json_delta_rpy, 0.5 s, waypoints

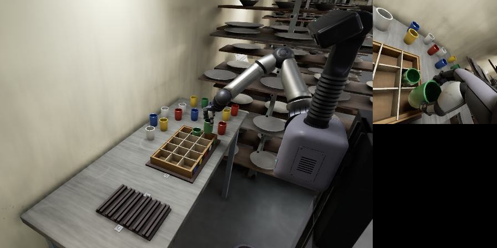R 479 -232 139, 0 0 -100, 72 -70 0, 42, tips 12 10 105, 20 64 106, 5 65 106, -9 36 47. Base. Camera 145 703 696, 38 -77 -50, -89 -46 4

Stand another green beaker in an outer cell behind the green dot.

{"arm": {"position": {"x": -0.4, "y": -0.4, "z": -53.9}, "rotation": {"roll": 0.7, "pitch": -0.7, "yaw": 0.0}, "grip": 0.33, "thumb": {"thumb_x": 1.0, "thumb_y": 12.9, "thumb_z": -1.1}, "index": {"index_x": -1.5, "index_y": -6.0, "index_z": -0.6}, "middle": {"middle_x": 0.0, "middle_y": -6.2, "middle_z": -1.3}, "ring": {"ring_x": 0.0, "ring_y": 0.0, "ring_z": -0.1}}, "base": {"forward": 0.0, "left": 0.2, "turn_left": 0.0}}
